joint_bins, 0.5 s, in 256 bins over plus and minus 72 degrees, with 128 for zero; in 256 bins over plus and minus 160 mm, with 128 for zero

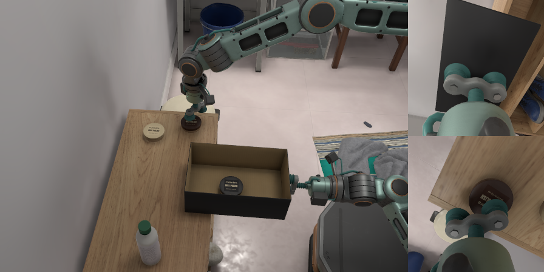R joints 101 -7 14 44 22 -55 27, 715 -137 585, -1 0 -100, 57 82 0, 40. L joints -7 6 118 115 -69 1 -107, 431 70 590, 99 14 2, 2 0 -100, 0. Torso joints 399. Camera 513 673 1419, 14 -65 -75, -98 -21 0

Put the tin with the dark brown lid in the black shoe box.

124 128 128 126 127 129 128 0 128 128 128 128 128 128 128 0 128
